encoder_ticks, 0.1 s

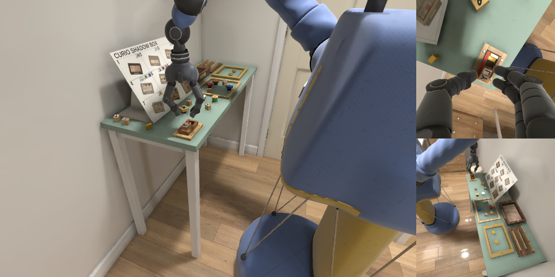R joints 129 17 -112 125 -60 27 -4, 539 35 890, -4 0 -100, -93 -37 4, 33, tips 0 -29 177, 15 26 178, -15 27 178. Torso joints 472. Base. Camera 204 686 1258, 29 -78 -56, -93 -36 1
3521,2243,773,3475,1368,2359,2006,33,0,-29,177,15,26,178,-15,27,178,472,0,0,2048

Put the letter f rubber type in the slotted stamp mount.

3510,2228,777,3438,1343,2371,2129,34,0,-29,177,15,28,178,-15,27,178,472,0,0,2048
